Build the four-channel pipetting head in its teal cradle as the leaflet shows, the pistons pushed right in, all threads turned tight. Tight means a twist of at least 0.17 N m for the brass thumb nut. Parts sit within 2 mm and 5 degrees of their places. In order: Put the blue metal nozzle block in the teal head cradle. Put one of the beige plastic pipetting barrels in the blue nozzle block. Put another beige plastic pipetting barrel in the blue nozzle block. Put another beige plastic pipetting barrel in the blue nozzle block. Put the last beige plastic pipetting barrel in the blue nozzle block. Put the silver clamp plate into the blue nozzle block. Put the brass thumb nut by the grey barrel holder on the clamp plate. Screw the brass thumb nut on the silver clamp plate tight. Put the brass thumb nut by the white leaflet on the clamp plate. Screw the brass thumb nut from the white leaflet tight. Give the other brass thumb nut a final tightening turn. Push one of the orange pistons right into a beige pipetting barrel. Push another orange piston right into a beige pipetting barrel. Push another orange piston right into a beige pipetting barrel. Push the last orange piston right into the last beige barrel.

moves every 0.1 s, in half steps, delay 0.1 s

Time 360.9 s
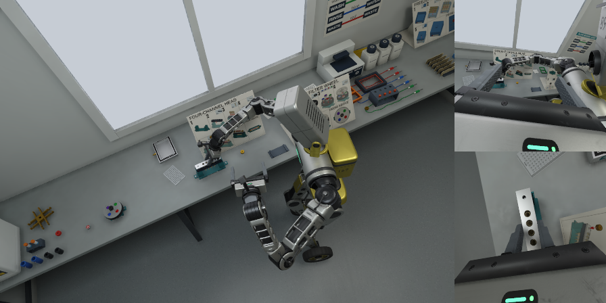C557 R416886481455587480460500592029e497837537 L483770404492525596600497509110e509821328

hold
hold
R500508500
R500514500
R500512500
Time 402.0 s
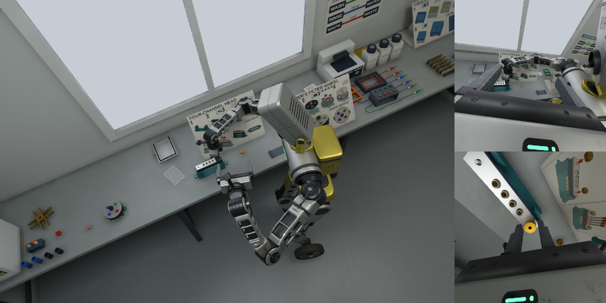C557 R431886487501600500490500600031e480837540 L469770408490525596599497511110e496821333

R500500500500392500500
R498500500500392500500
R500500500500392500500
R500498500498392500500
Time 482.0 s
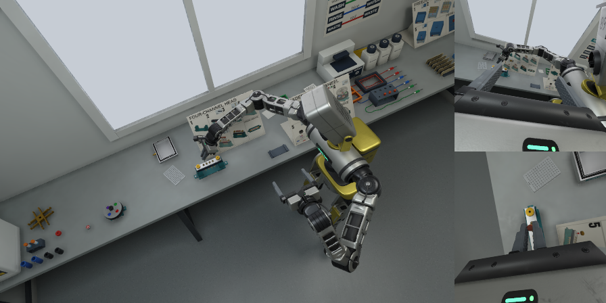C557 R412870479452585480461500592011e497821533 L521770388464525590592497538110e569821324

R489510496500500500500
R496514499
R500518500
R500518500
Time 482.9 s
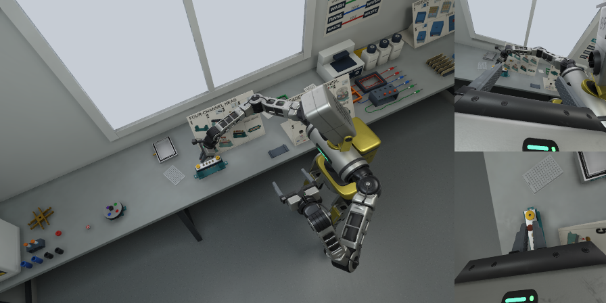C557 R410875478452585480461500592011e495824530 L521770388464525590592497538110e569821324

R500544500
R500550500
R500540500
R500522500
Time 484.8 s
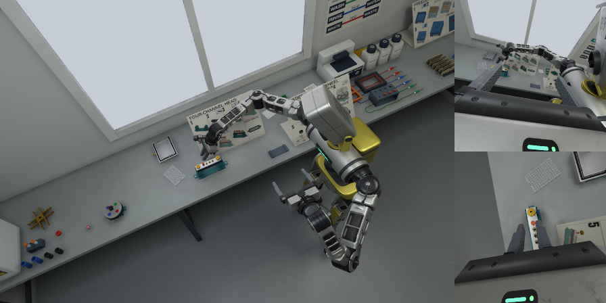C557 R414865479452585480461500592023e497820534 L521770388464525590592497538110e569821324

R542408506
R544408505
R544410505
R544412505
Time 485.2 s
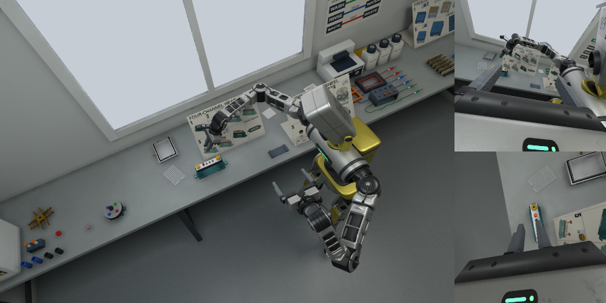C557 R424845480451585480461500592023e501814540 L521770388464525590592497538110e569821324

R544414505
R542420506
R534438505
R525458503
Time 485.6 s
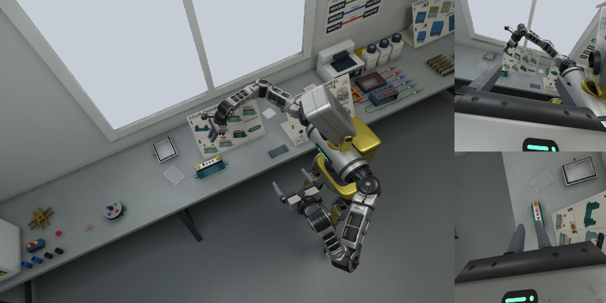C557 R433827481451585479461500592023e503809542 L521770388464525590592497538110e569821324

R513480501
hold
hold
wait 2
B500500498
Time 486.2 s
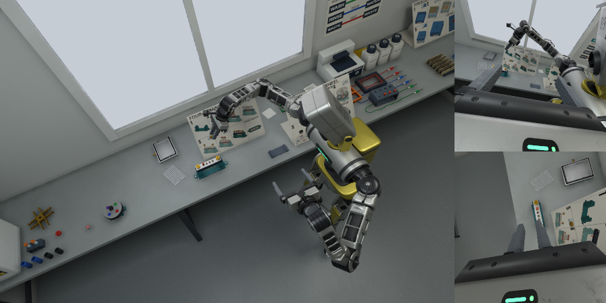C557 R435824482452585479461500592023e503808543 L521770388464525590592497538110e569821324

B498500494
B497500487
B495500480
B493500473
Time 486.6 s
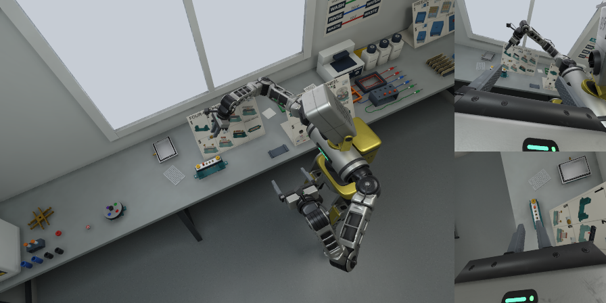C557 R437824486451585481463500593023e506808545 L520770390466525591593497536110e567821324

R500500502 B491500467
L500500502 B490500460
B489501454
B487501449
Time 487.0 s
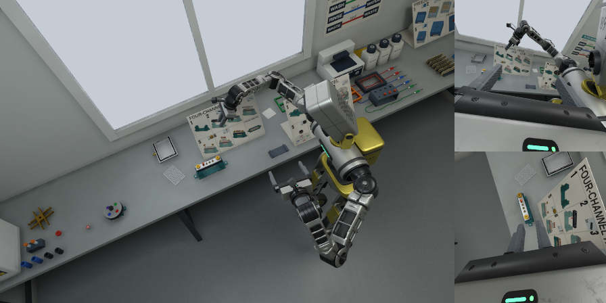C557 R446824504449585486473500596023e519808554 L518770400476525594597497526110e559821329

B486501444
R502500502 B485501438
L500500502 B483501433
B482501429
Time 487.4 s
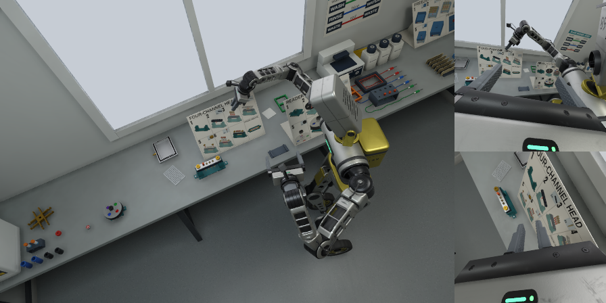C557 R465824530448585495491500600023e544808566 L517770415493525597600497508110e545821337

B481501426
B481501423
B480502420
R502500502 B480502418
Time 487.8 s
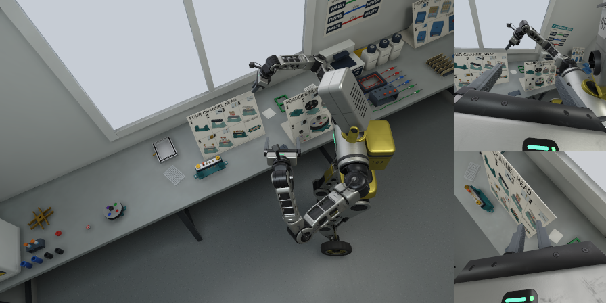C557 R495824559448585507513500599023e580808576 L521770435515525596599497486110e530821353

R502498500500502500500 B479502416
B479501415
R500500500 B479501415
B479502415
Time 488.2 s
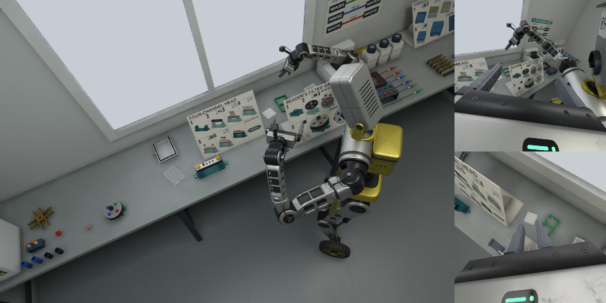C557 R536824582452585520539500592023e622808577 L529770455538525589592497461110e518821373

L500500500 B479502416
B479502417
B480501419
B480501421
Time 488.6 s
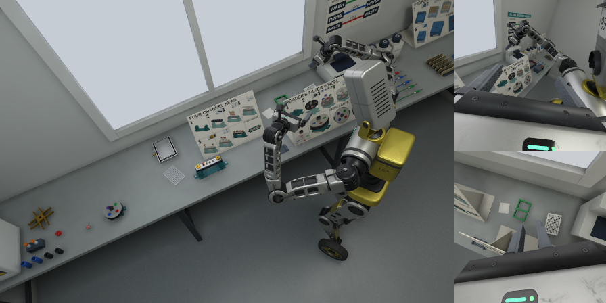C557 R575824593457585530558500582023e663808567 L541770471557525578581497442110e511821396

B481501424
B482502427
B483501431
R498500500 B484501436
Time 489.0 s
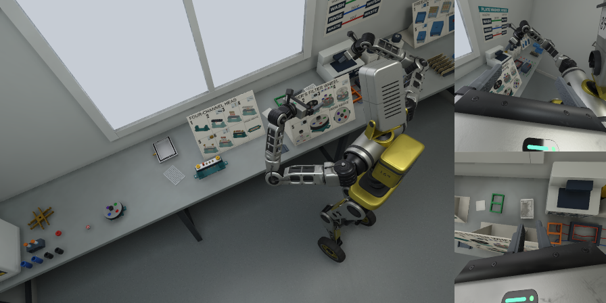C557 R618824595465585539575500566023e697808550 L556770484573525563566497425110e510821418

R498500500 B485501441
B486501446
L498500498 B488500451
B490500457
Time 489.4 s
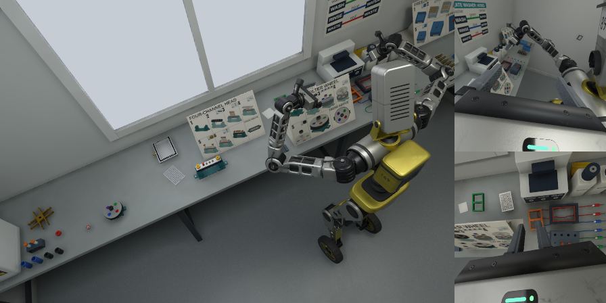C557 R650824590473585545586500551023e721808531 L570770492584525549551497414110e513821435

B491500464
R498500500 B492500470
B494500477
R498500500 B496500483
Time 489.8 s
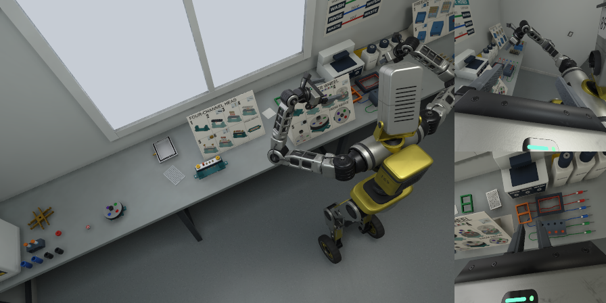C557 R672824583479585548591500540023e734808517 L580770496589525538540497408110e516821446

R496500501500498500500 L498500500 B498500490
hold
L498500498
hold
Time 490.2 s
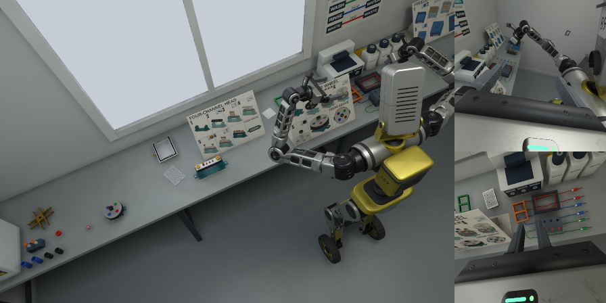C557 R676823581479585548592500539023e737808513 L582770496590525536538497407110e517821449

L500500500
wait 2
R508532500500508500500
R516566499500516500500
R522588498500520500500
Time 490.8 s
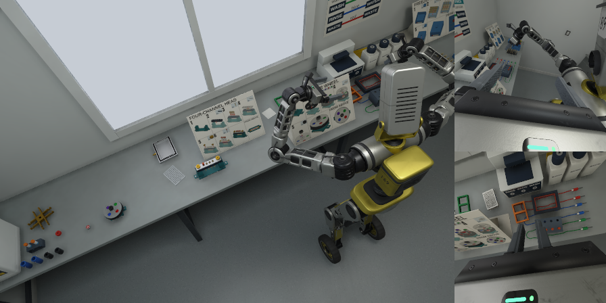C557 R676826581481585549593500537023e738808512 L582770496590525536538497408110e517821449

R526596499500522500500
R526600499500524500500
R526600497500524500500
R526600497500522500500
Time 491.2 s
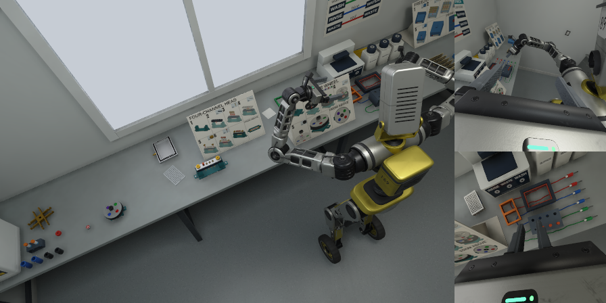C557 R681846581489585551598500521023e742810507 L582770496590525536538497408110e517821449

R524598497498522500500
R524596497498522500500
R522590498500522500500
R516572499500518500500
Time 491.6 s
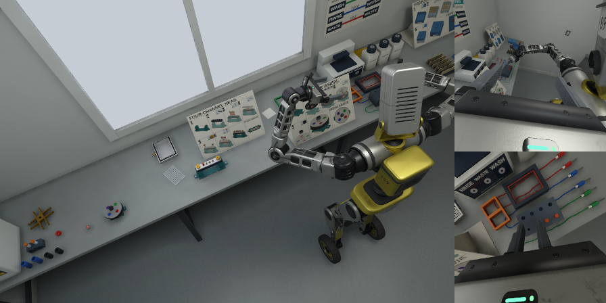C557 R687867581497586552600500505023e743813505 L582770496590525536538497408110e517821449

R510550498500512500500
R506526499
R500508500500502500500
hold
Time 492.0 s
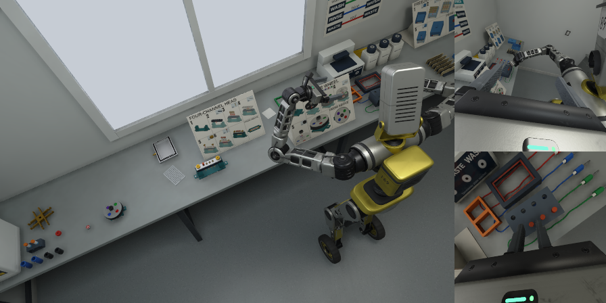C557 R689879580502586552600500495023e742816506 L582770496590525536538497408110e517821449

hold
hold
R501520506
R500538512
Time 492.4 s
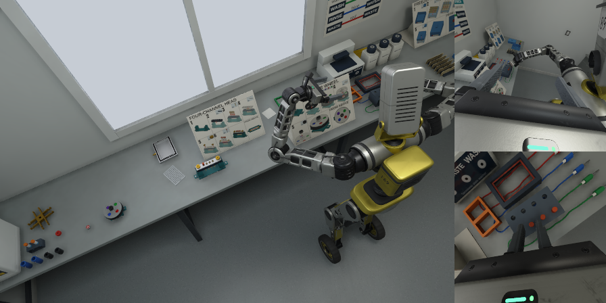C557 R689879580502585552600500495023e742816506 L582770496590525536538497408110e517821449

R500542510
R499534506
R498530502
R500526500
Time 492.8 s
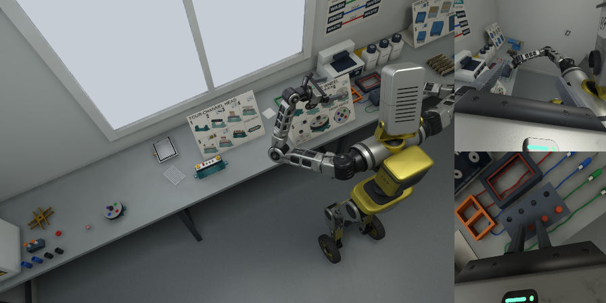C557 R689887582502586552600500495023e740820508 L582770496590525536538497408110e517821449

R500514500
hold
hold
R500500500500500500477
hold
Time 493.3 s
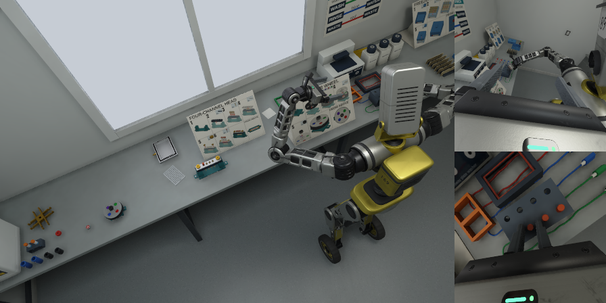C557 R689890582502586552600500495023e739821508 L582770496590525536538497408110e517821449

hold
hold
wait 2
R500476500
R500450500
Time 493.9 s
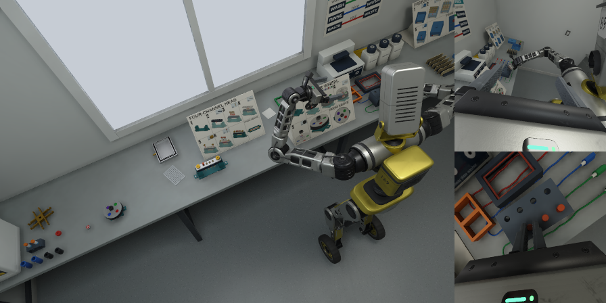C557 R689890582502586552600500495011e739821508 L582770496590525536538497408110e517821449

R500436500
R498434500
R495420503500494500500
R491408504500486498500
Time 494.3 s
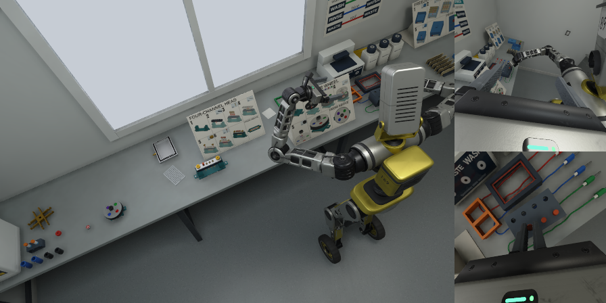C557 R689878582502585552600500495011e741817507 L582770496590525536538497407110e517821449

R483400506500480498500e504470501
R475400507500476500500e497476507
R471400510500474500500
R469402510500474500500
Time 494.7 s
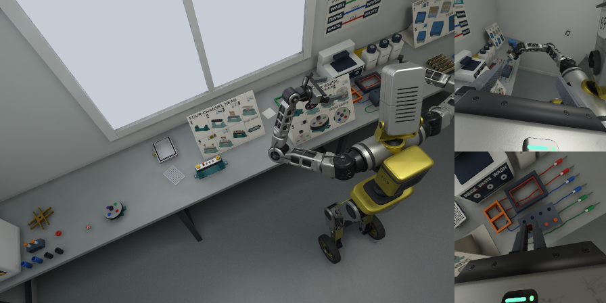C557 R686860583497585552600500506011e742812507 L582770496590525536538497407110e517821449

R468400513500476500500
R468402513500476500500
R466406513500476500500
R468412511500476500500
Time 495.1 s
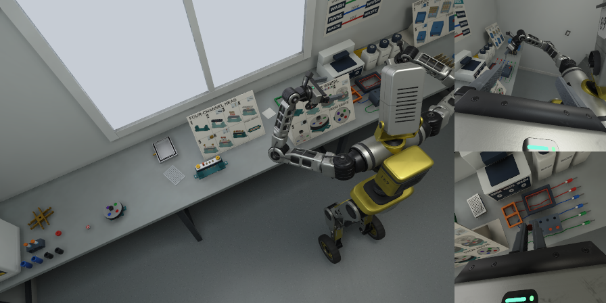C557 R679836586486586550596500527011e738810512 L582770496590525536538497408110e517821449

R475430507500482500500
R483454506500488502500
R491478504500494502500
R496492503
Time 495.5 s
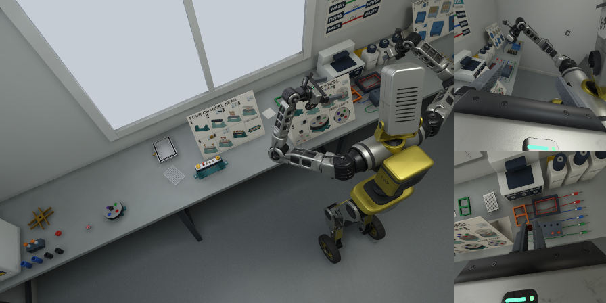C557 R673821588479586547592500540011e731808518 L582770496590525536538497408110e517821449

hold
hold
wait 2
R500502500
R500504500
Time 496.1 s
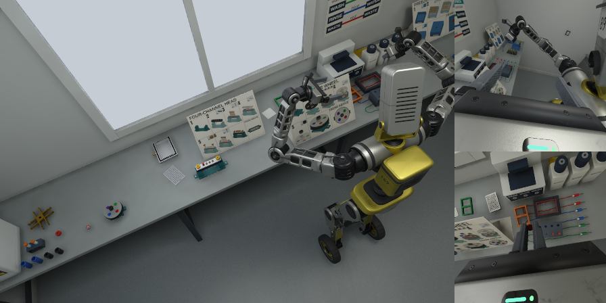C557 R673820588479586547591500541011e731808519 L582770496590525536538497408110e517821449

hold
hold
hold
B500500502
B502500506
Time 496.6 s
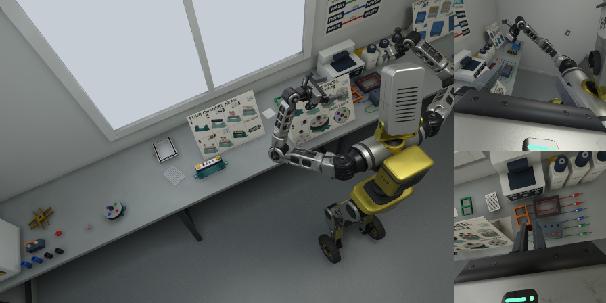C557 R673820588479586547591500541011e731808519 L582770496590525536538497408110e517821449

B504500513
B505500520
B506500527
R498498500 B508500533
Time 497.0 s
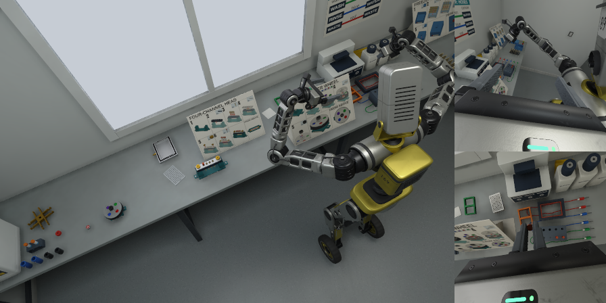C557 R665820591477586546589500545011e727808523 L578770495588525540542497409110e516821446

L498500498 B510500540
B512501546
R498500500 B513501551
B515501557
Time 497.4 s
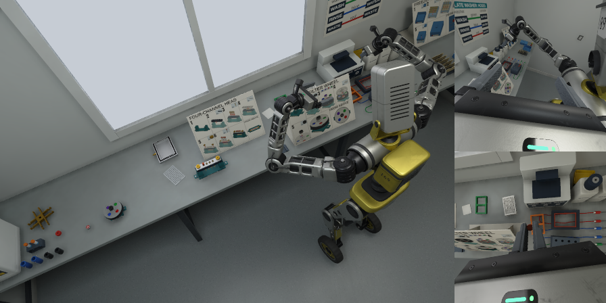C557 R642820597471586543583500556011e713808537 L568770491582525551553497415110e513821435

B516501562
B517501567
R498500498 B517501570
R498500498502498500500 B518501574
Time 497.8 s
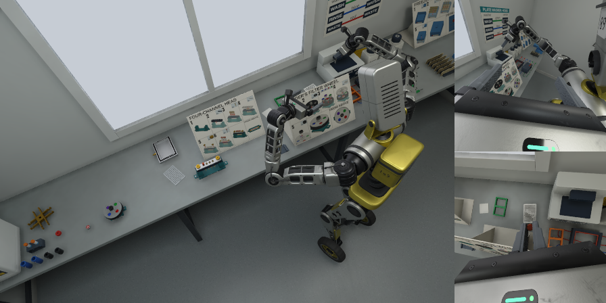C557 R605820601463586536571500570011e688808554 L553770482571525566568497427110e510821418

B520501577
R500500500500500500500 B521501580
B521502582
L500500498 B521502584
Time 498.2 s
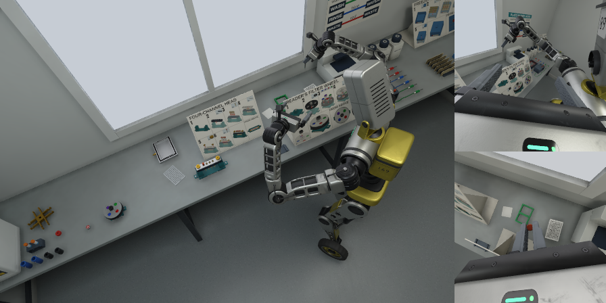C557 R561820596456586527552500585011e653808570 L538770469554525580583497445110e511821396

R500498498 B521502585
B521502585
B521502585
B521501584
